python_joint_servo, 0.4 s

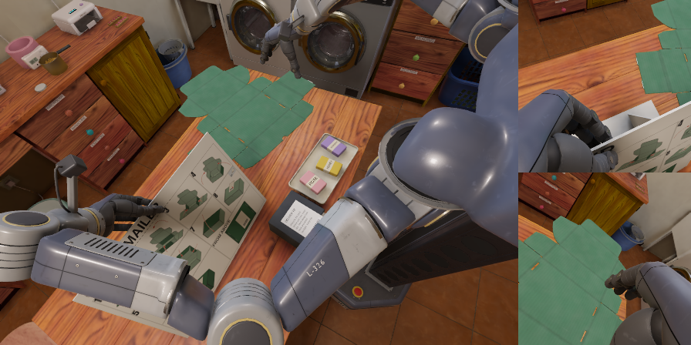R joints 15 94 -74 97 59 -98 76, 494 2 1101, 0 0 -100, 100 0 0, 96, tips 15 -12 123, 21 106 124, 4 106 125, -13 107 122, -28 104 102. L joints 73 83 -61 52 97 -103 4, 451 483 1074, -34 -59 -73, -89 -5 46, 0, tips 15 -41 123, 20 -54 124, 3 -52 125, -13 -50 122, -27 -51 109. Torso joints 600. Base. Camera 121 453 1550, 39 -31 -87, -75 -65 -10
right.servo_j([0.260, 1.634, -1.300, 1.699, 1.022, -1.713, 1.327])
right.gripper.move(0.096)
right.move_thumb(0.015, -0.012, 0.123)
right.move_index(0.021, 0.106, 0.124)
right.move_middle(0.004, 0.106, 0.125)
right.move_ring(-0.013, 0.107, 0.122)
right.move_little(-0.028, 0.104, 0.102)
left.servo_j([1.274, 1.448, -1.070, 0.906, 1.700, -1.795, 0.075])
left.gripper.move(0.000)
left.move_thumb(0.015, -0.041, 0.123)
left.move_index(0.020, -0.054, 0.124)
left.move_middle(0.003, -0.052, 0.125)
left.move_ring(-0.013, -0.050, 0.122)
left.move_little(-0.027, -0.051, 0.109)
torso.move(0.600)
base.move(0.000, 0.000, 0.000)

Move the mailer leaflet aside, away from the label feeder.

left.servo_j([1.476, 1.375, -0.981, 1.208, 1.721, -1.769, 0.114])
left.move_thumb(0.019, -0.071, 0.107)
left.move_index(0.020, -0.040, 0.118)
left.move_middle(0.005, -0.041, 0.119)
left.move_ring(-0.012, -0.046, 0.120)
